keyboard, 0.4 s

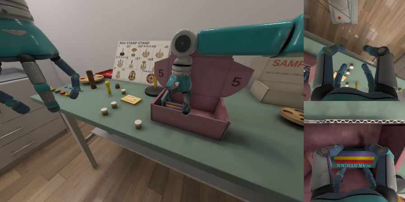R 94 217 335, -1 100 -1, -36 0 93, 70, tips 0 -43 123, 41 0 123, 0 41 123, -40 0 123. L -203 100 176, 3 100 -4, -67 -1 -74, 60, tips 0 36 123, 36 0 123, 0 -37 123, -37 0 123. Base. Head -3 30. Camera 1105, 0 50 87, 100 0 0

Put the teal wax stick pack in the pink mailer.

R> f9 x15 L> x1
